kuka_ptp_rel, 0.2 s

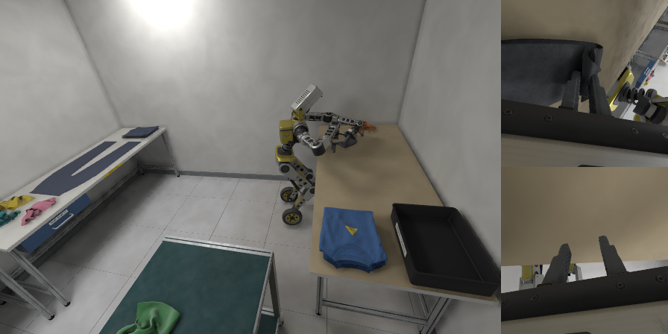R joints 115 79 -95 135 -72 100 -120, 287 -281 932, 0 0 -100, -4 -100 0, 42. L joints 83 -1 -100 26 -43 108 -31, 467 12 828, -67 -37 -64, -56 -31 76, 14. Torso joints 299. Base. Camera -172 -1970 1913, -11 84 -54, 99 5 -13

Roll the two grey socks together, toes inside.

L: PTP_REL {A1 0.01, A2 -2.76, A3 -0.51, A4 -6.59, A5 -0.85, A6 2.63, A7 -2.80}
